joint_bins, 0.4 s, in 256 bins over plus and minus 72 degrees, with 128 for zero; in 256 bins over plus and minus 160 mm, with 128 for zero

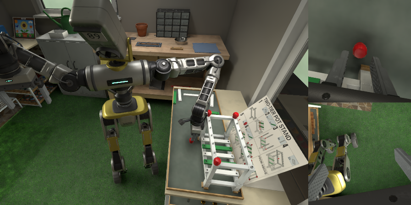R joints 20 128 16 117 -39 102 -149, 247 -319 474, 0 0 -100, 0 -100 0, 110. L joints 62 94 -98 130 66 -62 112, 243 367 70, 0 0 -100, -94 34 0, 37. Torso joints 440. Base. Camera 767 19 844, -74 16 -66, 22 97 -1

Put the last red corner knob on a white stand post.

128 128 128 128 128 128 128 255 125 125 126 125 125 132 130 85 128 128 128 128
